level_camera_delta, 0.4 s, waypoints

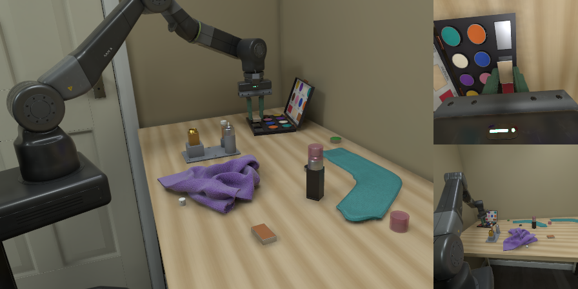R 108 350 1235, 0 100 0, -100 0 -7, 27. Base. Camera 391, -3 34 94, 100 8 0

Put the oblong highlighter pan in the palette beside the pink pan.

R500512500500501500495 B500501500
